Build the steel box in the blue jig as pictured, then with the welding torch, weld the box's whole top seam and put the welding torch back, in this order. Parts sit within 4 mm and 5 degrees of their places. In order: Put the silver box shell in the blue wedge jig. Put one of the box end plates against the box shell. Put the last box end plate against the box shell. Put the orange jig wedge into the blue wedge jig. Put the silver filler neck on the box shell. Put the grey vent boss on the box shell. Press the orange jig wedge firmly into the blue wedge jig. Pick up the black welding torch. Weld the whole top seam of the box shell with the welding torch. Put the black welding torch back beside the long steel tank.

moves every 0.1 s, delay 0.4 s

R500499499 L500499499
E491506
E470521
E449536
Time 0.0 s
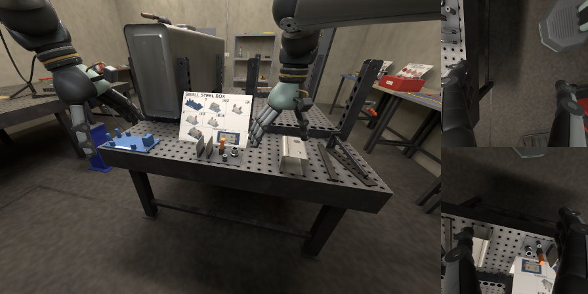C532 R541551347500600500401500489126t500425645i523574647m500574647r477574647e578484279 L435541337524597509479514403126t500576645i523426647m500426647r477426647e402487257 E494531

E442540
R501500499 E456530
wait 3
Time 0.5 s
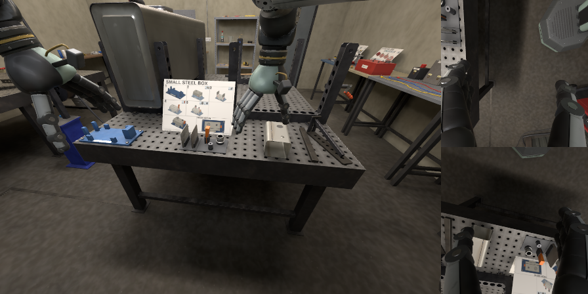C537 R525549352500600500403500476126t500425645i523574647m500574647r477574647e570481289 L421539328523597512492514401126t500576645i523426647m500426647r477426647e399485245 E487537

hold
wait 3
R501497499 L501497499
R501493499e499495501 L501494499e500495502
R501489498e499489502 L501489499e499489502
R500484498e499485502 L501484499e499485502
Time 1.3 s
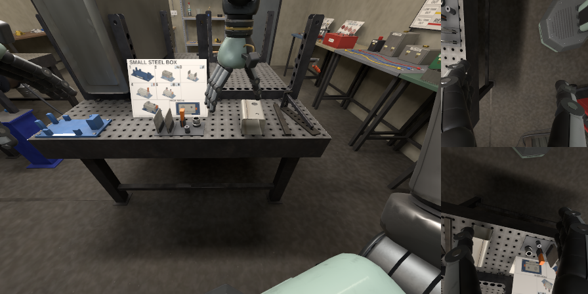C541 R510547354500600500406500465126t500425645i523574647m500574647r477574647e562480298 L410537319521597514504514401126t500576645i523426647m500426647r477426647e398483233 E480541

R500481499e498482502 L501481498e501482502
R501477499e497479500 L501476499e502478502
R501473499e495478499 L501473499e505477503
R501474499e495479499 L501475499e504478504
R500478499e497480501 L500478499e502479503
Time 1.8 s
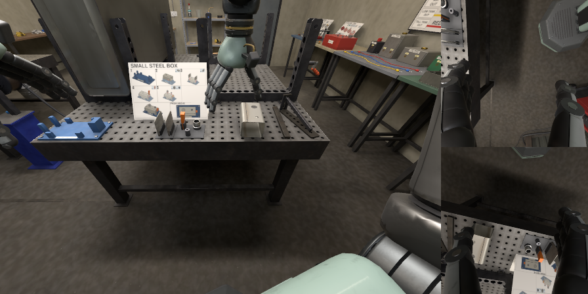C541 R510547354500600500406500465126t500425645i523574647m500574647r477574647e562481298 L410537319521597514504514401126t500576645i523426647m500426647r477426647e398484233 E480541

R500480499e498480502 L500480499e500480503
R501479499e498480502 L501479499e500480502
R501478499e498480501 L501478499e501479502
R501477499e497480501 L501477499e502479503
R501479499e498480501 L501478499e501480503
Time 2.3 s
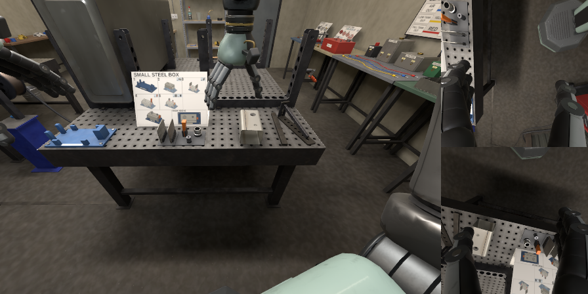C541 R510545354500600500406500465126t500425645i523574647m500574647r477574647e561480297 L410535319521597514504514401126t500576645i523426647m500426647r477426647e399483233 E480541

R500480499e499480502 L501480499e499480502
R500479499e499480502 L501480499e500480502
R501477499e497479501 L500477499e501479503
R501479498e498480501 L500478498e501480502
R501479498e498480501 L501478498e501480502
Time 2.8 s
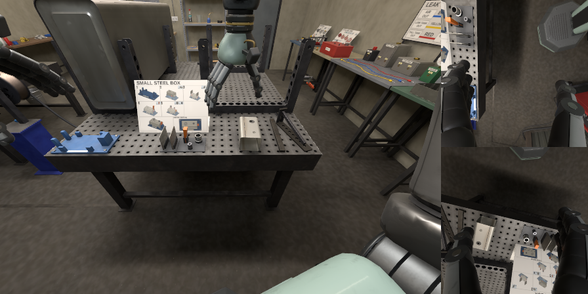C541 R511545354500600500406500465126t500425645i523574647m500574647r477574647e561480297 L410535319521597514504514401126t500576645i523426647m500426647r477426647e399483233 E480541

R501479499e498480502 L501479499e500480503
R501478499e498479502 L501478499e500479503
R500479499e498480502 L501479499e500479502
R500479499e498480502 L501479499e501480502
R501478499e497479501 L501478499e501479503
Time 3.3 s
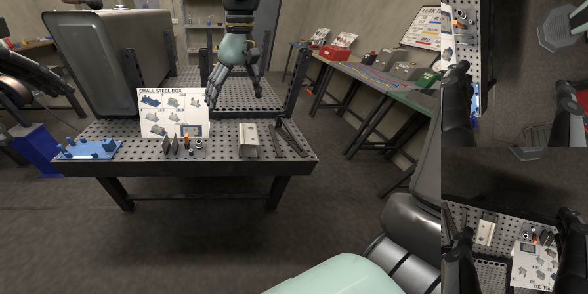C541 R511545354500600500406500465126t500425645i523574647m500574647r477574647e561479297 L410535319521597514504514401126t500576645i523426647m500426647r477426647e399482233 E480541

R501478498e498480501 L501478499e501479503
R501477498e497479501 L501477499e502478503
R501478499e497479502 L501478498e501479502
R501479499e498480502 L501479498e500480502
R501480499e498480502 L500480499e500480503
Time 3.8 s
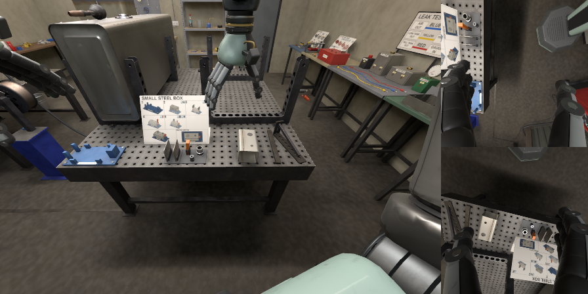C541 R511546354500600500406500465126t500425645i523574647m500574647r477574647e561480297 L410536319521597514504514401126t500576645i523426647m500426647r477426647e399484233 E480541

R501483499e500481503 L500482499e498482503
R501487499e501484505 L501486499e496485502
R500492498e500491504 L501492499e497491502
R501496499
R501498499
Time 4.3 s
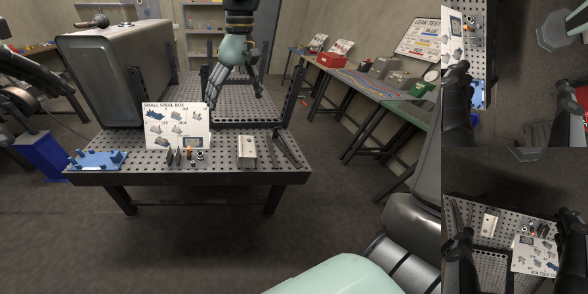C541 R511546354500600500406500465126t500425645i523574647m500574647r477574647e561480297 L410536319521597514504514401126t500576645i523426647m500426647r477426647e399484233 E480541

hold
hold
L501498498
hold
B505505497
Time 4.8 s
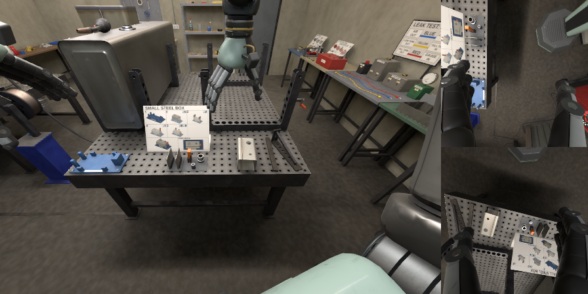C541 R510547354500600500406500465126t500425645i523574647m500574647r477574647e563480298 L410537319521597514504514401126t500576645i523426647m500426647r477426647e397483233 E480541

B514513492
B524522487
B533530482
B541536478
B545540476
B546541475
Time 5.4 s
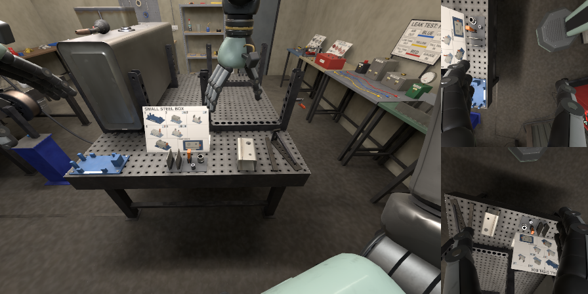C541 R510547355500600500406500465126t500425645i523574647m500574647r477574647e560480299 L410536319521597515503514401126t500576645i523426647m500426647r477426647e396483234 E480541

B546541475
B543538477
B539535479
B532528482
B522520487
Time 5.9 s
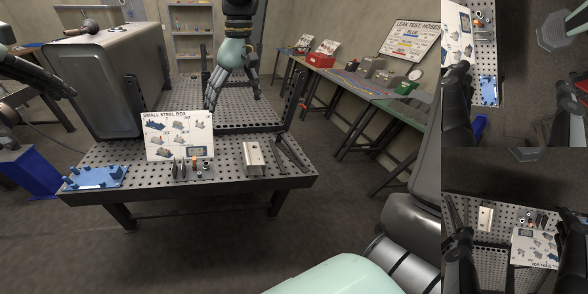C541 R510547355500600499406500465126t500425645i523574647m500574647r477574647e563480298 L410538319521597514504514401126t500576645i523426647m500426647r477426647e399483233 E480541

B513512493
hold
hold
hold
hold
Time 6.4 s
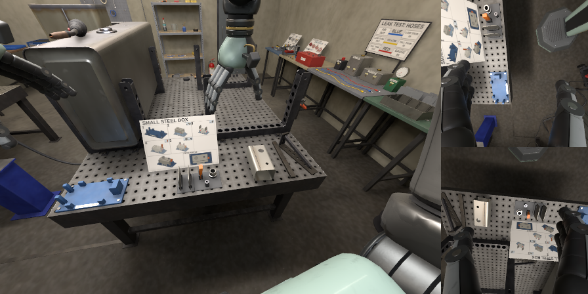C542 R511547354501600500406500465126t500425645i523574647m500574647r477574647e565479296 L410538319522597514504514401126t500576645i523426647m500426647r477426647e399483232 E480541

hold
hold
hold
hold
hold
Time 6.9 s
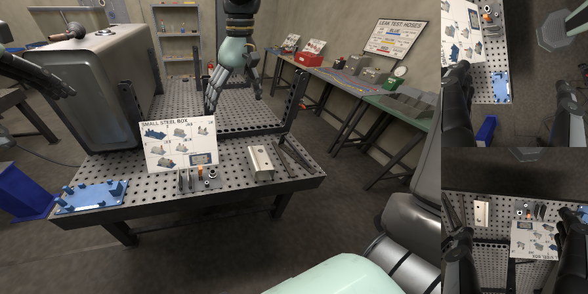C541 R510547354500600500406500465126t500425645i523574647m500574647r477574647e562480298 L410537319521597515503514401126t500576645i523426647m500426647r477426647e397483233 E480541

L503498497
R500500499 L501500499
R497502501
R491505502501498500500
R485509503502497500500
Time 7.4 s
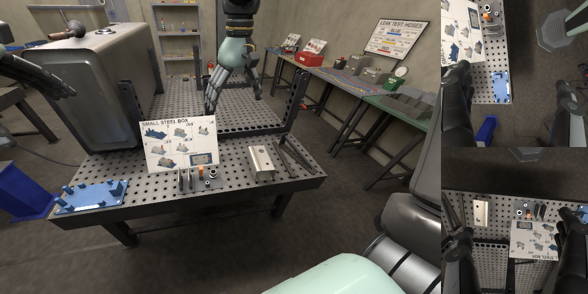C541 R511547354500600500406500465126t500425645i523574647m500574647r477574647e563479297 L410537319521597514504514401126t500576645i523426647m500426647r477426647e398483232 E480541

R478512503502496501500e492511517
R471515504503496502500e490515522
R465518505504495503500e489518524 L501499499
R458520505504495505500e488520525
R452521503504495508500e488524527
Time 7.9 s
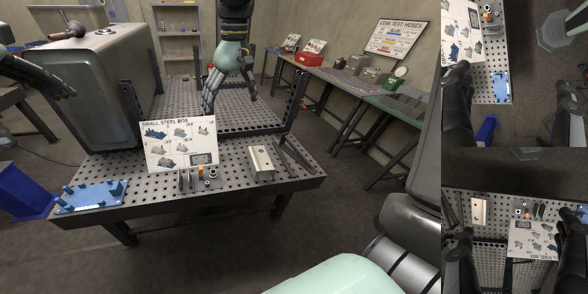C541 R507549355500600501407501463126t500425645i523574647m500574647r477574647e561481299 L410537319521597514504514401126t500576645i523426647m500426647r477426647e398483233 E480541

R447520501504496510500e488528528
R445518499504497512500e488532529
R442515498503499515500e489535529
R442511497502501518500e490538528
R444507497501504519500e491541526
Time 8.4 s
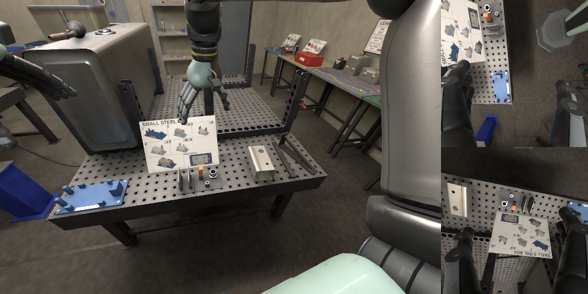C541 R486559358493599507411496455126t500425645i523574647m500574647r477574647e555490312 L410537319521597514504514401126t500576645i523426647m500426647r477426647e398483233 E480541

R448502499499506520500e492542524
R453497502497509521500e494544522
R460493505496511522500e496546520
R467491509494513521500e497545516
R475490514493514520500e498542513
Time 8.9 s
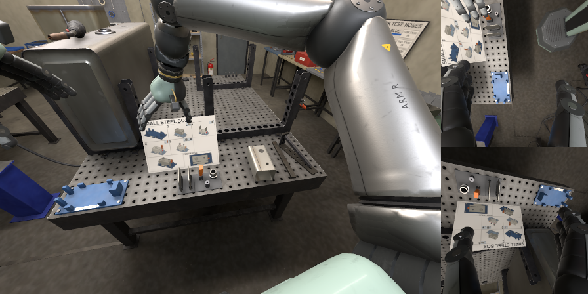C541 R454567357466593511415474455126t500425645i523574647m500574647r477574647e549508326 L410537319521597514504514401126t500576645i523426647m500426647r477426647e398483233 E480541

R482491517493515518500e499540510
R489492519492515516500e499537508
R495494520492514514500e500534506
R499496520493513512500e500529504
R501498518494511510500e501525502
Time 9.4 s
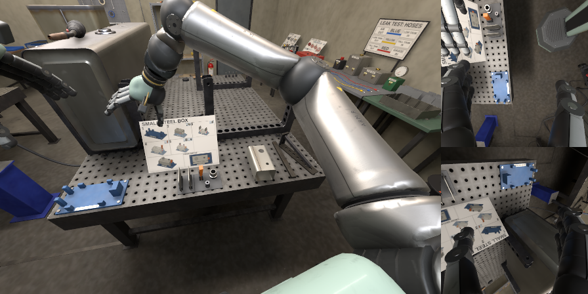C541 R432563361436576513423440477126t500425645i523574647m500574647r477574647e546531335 L410537319521597514504514401126t500576645i523426647m500426647r477426647e398483232 E480541

R502498515495509508500e501519501
R503498510497507505500e499512501
R503499505498504503500e500509500
hold
R501500499
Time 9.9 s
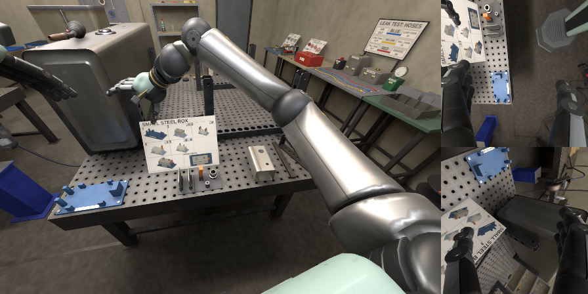C541 R428560373424561521438422504126t500425645i523574647m500574647r477574647e547548338 L410537319521597514504514401126t500576645i523426647m500426647r477426647e398483232 E480541

hold
hold
hold
hold
R502498498
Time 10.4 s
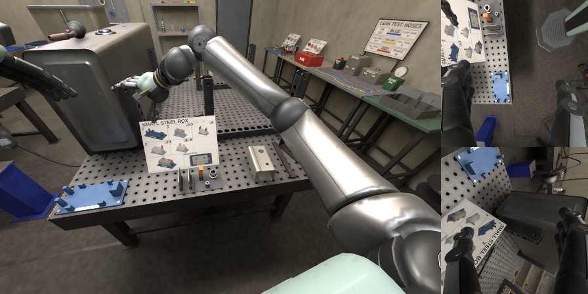C541 R429560376422558524443419512126t500425645i523574647m500574647r477574647e547552338 L410538319521597514504514401126t500576645i523426647m500426647r477426647e397484232 E480541

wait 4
R501498500500502501500
R501496502498504503500
R501494506497505506500e499512500
R502493510496508508500e498519500
R504493514494510509500e497522499 Le503500504
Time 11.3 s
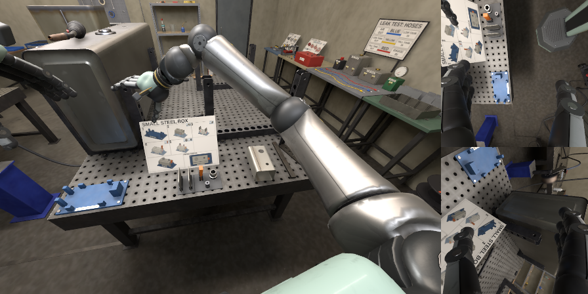C541 R429560376422558524443419512126t500425645i523574647m500574647r477574647e547552338 L410538319521597514504514401126t500576645i523426647m500426647r477426647e397484232 E480541

R508491519492513511500e498525498
R513493524490516513500e499529497
R520497529488519515500e500533496
R528499535486522516500e501535494
R538506541485524516500e502539491
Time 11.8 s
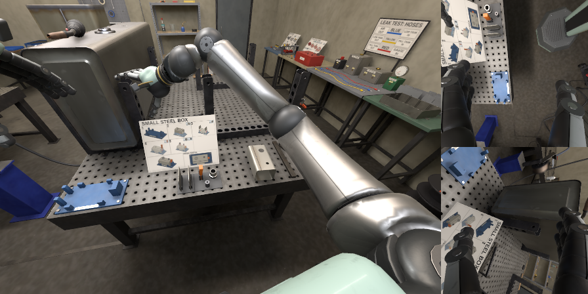C541 R430556382419550531457414526126t500425645i523574647m500574647r477574647e547558338 L410537319521597514504514401126t500576645i523426647m500426647r477426647e398483232 E480541

R549515544483527516500e503541489
R559526546480529516500e504542486
R570537546478531515500e505542484
R577546540478532514500e506540482
R585557533477533512500e507540479
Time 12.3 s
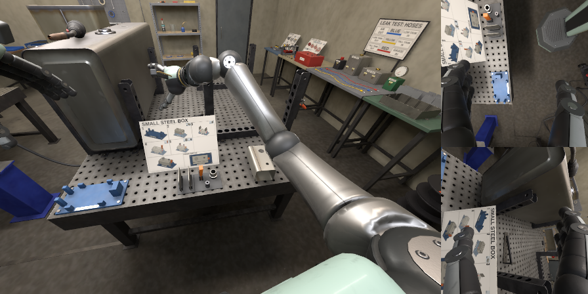C541 R444556402423538551498419558126t500425645i523574647m500574647r477574647e548576335 L410537319521597514504514401126t500576645i523426647m500426647r477426647e398483232 E480541

R589564524476533511500e508537477
R592572514476533510500e509535476
R593575503476533508500e510534475
R589573493478531506500e511529476
R584571484479529505500e511526476
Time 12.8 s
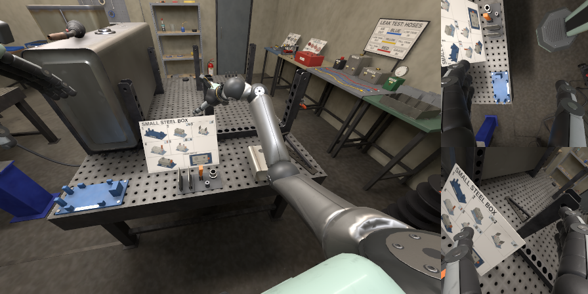C541 R486582425448548571555455570126t500425645i523574647m500574647r477574647e551598326 L410537319521597514504514401126t500576645i523426647m500426647r477426647e398483232 E480541

R574562477481526504500
R566556473483523503500
R555545473485519502500
R542534476488515501500
R529524481492511500500
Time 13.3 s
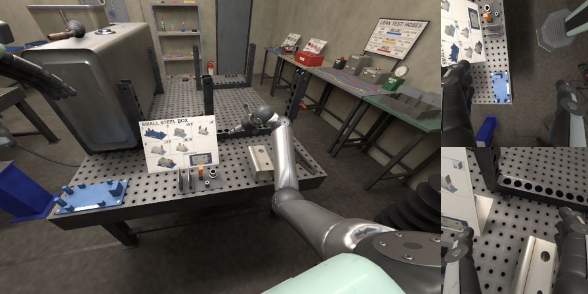C541 R534622424479573565592491539126t500425645i523574647m500574647r477574647e555616312 L410537319521597514504514401126t500576645i523426647m500426647r477426647e397483232 E480541

R517514488495507500500
R507505494
hold
R500498499500500499500
R500498499
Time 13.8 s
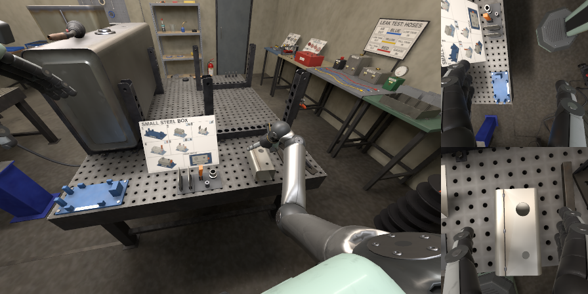C541 R558644411493586551599501512126t500425645i523574647m500574647r477574647e558624303 L410537319521597514504514401126t500576645i523426647m500426647r477426647e397483233 E480541

hold
R499509499
R497522500
R498532500
R499537500501500501500
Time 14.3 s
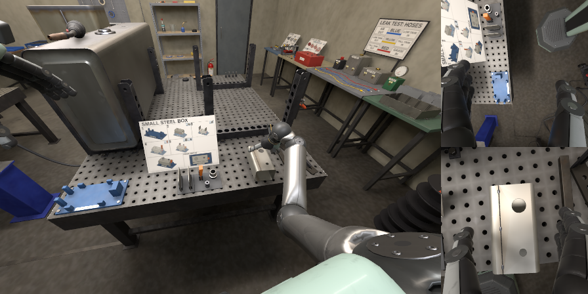C541 R560645411495586550599500510126t500425645i523574647m500574647r477574647e559624303 L410537319521597514504514401126t500576645i523426647m500426647r477426647e398483233 E480541

R500534499e523502490
R500526499
R500515499
hold
hold
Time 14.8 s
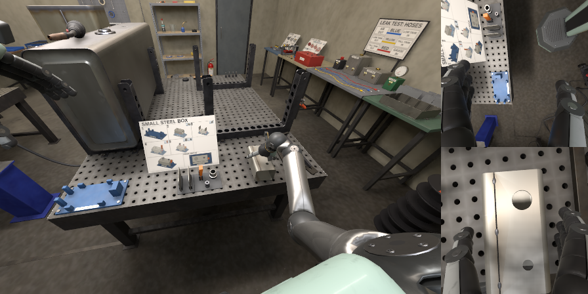C541 R559660411494586550599501510126t500425645i523574647m500574647r477574647e566626298 L410537319521597514504514401126t500576645i523426647m500426647r477426647e398483233 E480541

hold
hold
hold
hold
R498498499
hold
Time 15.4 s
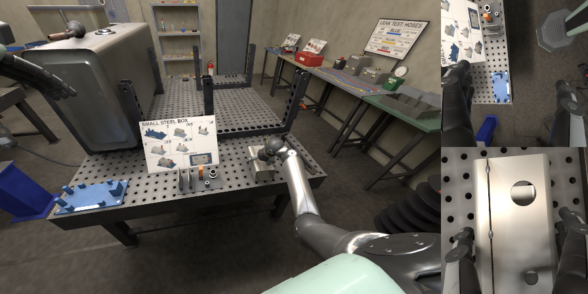C541 R559665411494586551599501510126t500425645i523574647m500574647r477574647e571627296 L410537319521597514504514401126t500576645i523426647m500426647r477426647e397483233 E480541

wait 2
R501500498500501500500t500502500i500498500m500498500r500498500
Rt500505500i500495500m500495500r500495500
R501499498
Rt500504500i500496500m500496500r500496500
R500499499t500503500i500496500m500496500r500496500
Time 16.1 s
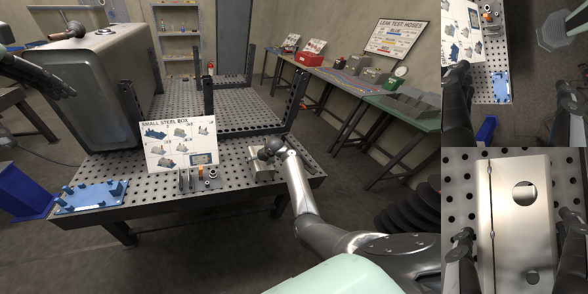C541 R558665411494586551599501510126t500425645i523574647m500574647r477574647e571627296 L410537319521597514504514401126t500576645i523426647m500426647r477426647e397483233 E480541

Rt500503500i500496500m500496500r500496500
Rt500503500i500496500m500496500r500496500
Rt500503500i500496500m500496500r500496500
Rt500503500i500496500m500496500r500496500
Rt500503500i500496500m500496500r500496500
Rt500503500i500501500m500501500r500501500
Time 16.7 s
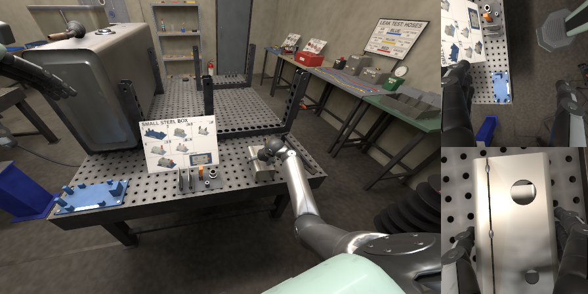C541 R558665411494586550600501509117t500431645i523566647m500566647r477566647e571627296 L410537319521597514503514401126t500576645i523426647m500426647r477426647e397483233 E480541

Rt500499500i500501500m500501500r500501500
Rt500512502i500493501m500493501r500493501
Rt500526502i500485502m500485502r500485502
Rt500536500i500480502m500480502r500480502
hold
Rt500534499i500479501m500479501r500479501
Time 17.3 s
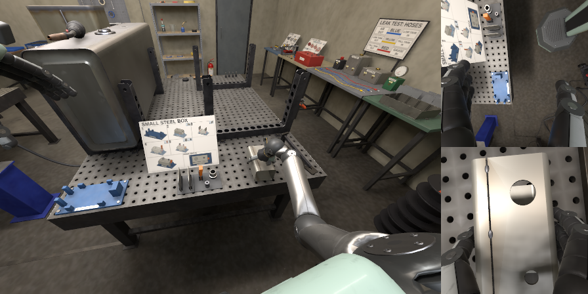C541 R558666411494586550600501509109t500436645i523562647m500562647r477562647e571627296 L410537319521597514503514401126t500576645i523426647m500426647r477426647e397483233 E480541

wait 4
R497486499500500500500
R494474499500501500500
R491467501
R489467498501502501500
R492477497
